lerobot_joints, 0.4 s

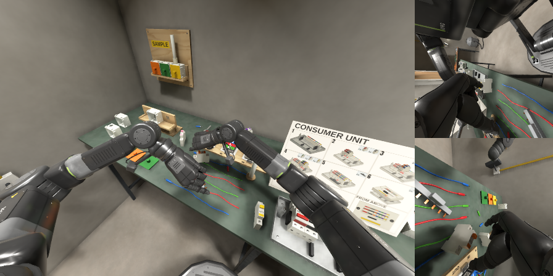R joints 63 6 -60 75 68 -58 -66, 549 128 105, 55 18 -82, -32 95 0, 58, tips 15 -3 124, 15 97 126, 6 43 74, -10 40 66, -22 39 59. L joints 56 53 -51 123 107 -71 -90, 344 92 163, 40 -42 -82, 75 66 3, 64, tips 15 8 124, 15 -99 126, 6 -44 74, -10 -40 66, -21 -39 60. Torso joints 321. Base. Head 10 39. Camera 87 18 572, 75 13 -65, 17 -99 0
{"right_j1.pos": 63.2, "right_j2.pos": 6.3, "right_j3.pos": -60.1, "right_j4.pos": 75.2, "right_j5.pos": 68.2, "right_j6.pos": -57.6, "right_j7.pos": -66.4, "right_grip.pos": 61, "right_thumb_x.pos": 15.4, "right_thumb_y.pos": -3.2, "right_thumb_z.pos": 124.5, "right_index_x.pos": 15.0, "right_index_y.pos": 97.0, "right_index_z.pos": 125.8, "right_middle_x.pos": 6.5, "right_middle_y.pos": 43.3, "right_middle_z.pos": 74.0, "right_ring_x.pos": -9.9, "right_ring_y.pos": 40.4, "right_ring_z.pos": 65.8, "right_little_x.pos": -21.8, "right_little_y.pos": 39.1, "right_little_z.pos": 59.1, "left_j1.pos": 56.5, "left_j2.pos": 52.5, "left_j3.pos": -51.1, "left_j4.pos": 123.3, "left_j5.pos": 106.9, "left_j6.pos": -71.0, "left_j7.pos": -89.6, "left_grip.pos": 67, "left_thumb_x.pos": 15.0, "left_thumb_y.pos": 7.8, "left_thumb_z.pos": 124.3, "left_index_x.pos": 14.9, "left_index_y.pos": -99.0, "left_index_z.pos": 125.8, "left_middle_x.pos": 6.5, "left_middle_y.pos": -43.9, "left_middle_z.pos": 74.0, "left_ring_x.pos": -9.8, "left_ring_y.pos": -40.2, "left_ring_z.pos": 65.9, "left_little_x.pos": -21.5, "left_little_y.pos": -39.2, "left_little_z.pos": 59.7, "t1.pos": 320.6, "forward.pos": 0.0, "left.pos": 0.0, "turn_left.pos": 0.0, "pan.pos": 9.7, "tilt.pos": 39.0}

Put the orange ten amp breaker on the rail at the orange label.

{"right_j1.pos": 59.9, "right_j2.pos": 6.0, "right_j3.pos": -61.0, "right_j4.pos": 72.9, "right_j5.pos": 67.4, "right_j6.pos": -54.2, "right_j7.pos": -69.4, "right_grip.pos": 30, "right_thumb_x.pos": 15.0, "right_thumb_y.pos": 18.0, "right_thumb_z.pos": 124.4, "right_index_x.pos": 15.0, "right_index_y.pos": 78.0, "right_index_z.pos": 125.5, "right_middle_x.pos": 6.5, "right_middle_y.pos": 43.3, "right_middle_z.pos": 74.1, "right_ring_x.pos": -9.9, "right_ring_y.pos": 40.4, "right_ring_z.pos": 66.0, "right_little_x.pos": -21.3, "right_little_y.pos": 39.3, "right_little_z.pos": 58.7, "left_j1.pos": 57.0, "left_j2.pos": 36.2, "left_j3.pos": -60.9, "left_j4.pos": 126.1, "left_j5.pos": 84.6, "left_j6.pos": -65.4, "left_j7.pos": -72.7, "left_grip.pos": 67, "left_thumb_x.pos": 15.1, "left_thumb_y.pos": 7.9, "left_thumb_z.pos": 124.5, "left_index_x.pos": 14.9, "left_index_y.pos": -100.9, "left_index_z.pos": 125.7, "left_middle_x.pos": 6.5, "left_middle_y.pos": -43.7, "left_middle_z.pos": 73.6, "left_ring_x.pos": -9.8, "left_ring_y.pos": -40.3, "left_ring_z.pos": 66.1, "left_little_x.pos": -21.1, "left_little_y.pos": -39.3, "left_little_z.pos": 59.2, "t1.pos": 320.5, "forward.pos": 0.0, "left.pos": 0.0, "turn_left.pos": 0.0, "pan.pos": 9.6, "tilt.pos": 38.9}
